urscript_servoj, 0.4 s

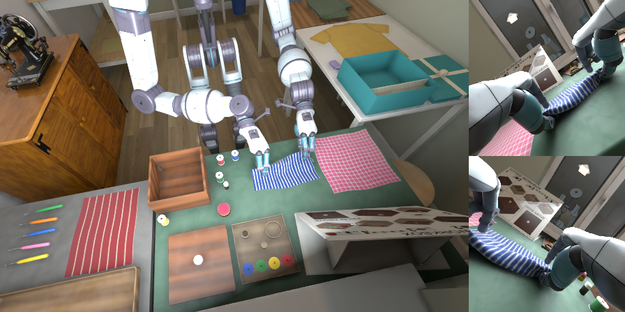R joints 26 16 -59 111 -43 -67 67, 539 102 34, 47 3 -88, 88 4 47, 12, tips 22 35 153, 23 81 155, 9 54 93. L joints -10 21 2 123 11 -25 9, 505 281 34, 49 -5 -87, -86 9 -50, 12, tips 21 -35 154, 23 -81 155, 8 -54 93. Torso joints 507. Base. Camera 939 -33 745, -56 5 -83, 18 98 -7
servoj([0.4507, 0.2824, -1.0340, 1.9375, -0.7588, -1.1766, 1.1626]) # right
rq_move(230) # right
set_thumb([0.022, 0.035, 0.153]) # right
set_index([0.023, 0.081, 0.155]) # right
set_middle([0.009, 0.054, 0.093]) # right
servoj([-0.1800, 0.3695, 0.0341, 2.1392, 0.1920, -0.4401, 0.1520]) # left
rq_move(229) # left
set_thumb([0.021, -0.035, 0.154]) # left
set_index([0.023, -0.081, 0.155]) # left
set_middle([0.008, -0.054, 0.093]) # left
set_torso([0.507])
set_base([0.000, 0.000, 0.0000])

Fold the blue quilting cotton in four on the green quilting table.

servoj([0.4248, 0.3101, -1.0666, 2.0315, -0.7437, -1.2299, 1.1229]) # right
rq_move(217) # right
set_thumb([0.022, 0.030, 0.153]) # right
set_index([0.023, 0.086, 0.154]) # right
servoj([-0.2449, 0.3994, 0.0522, 2.2076, 0.2095, -0.4700, 0.1600]) # left
rq_move(220) # left
set_thumb([0.021, -0.031, 0.154]) # left
set_index([0.022, -0.085, 0.155]) # left
set_middle([0.008, -0.054, 0.092]) # left
set_base([0.000, 0.000, 0.0001])
